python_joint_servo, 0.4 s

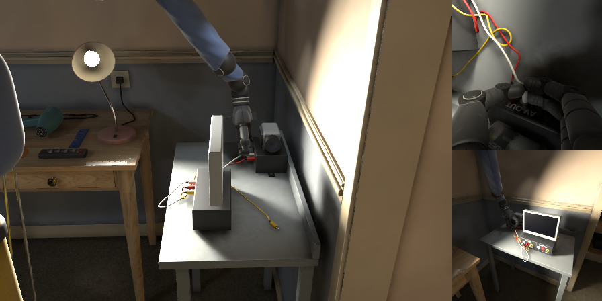R joints 130 90 127 58 -9 46 135, -138 -1037 34, -33 26 -91, 54 -74 -41, 1, tips 0 -15 159, 15 4 161, -15 11 161. Torso joints 879. Base. Camera -954 125 787, 55 -70 -46, -79 -62 0
arm.servo_j([2.267, 1.573, 2.211, 1.015, -0.158, 0.807, 2.355])
arm.gripper.move(0.001)
arm.move_thumb(0.000, -0.015, 0.159)
arm.move_index(0.015, 0.004, 0.161)
arm.move_middle(-0.015, 0.011, 0.161)
torso.move(0.879)
base.move(0.000, 0.000, 0.000)

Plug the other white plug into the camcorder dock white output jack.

arm.servo_j([2.325, 1.606, 2.231, 0.951, -0.329, 0.855, 2.220])
arm.gripper.move(0.000)
arm.move_thumb(0.000, -0.004, 0.152)
arm.move_index(0.015, -0.005, 0.156)
arm.move_middle(-0.015, 0.001, 0.155)
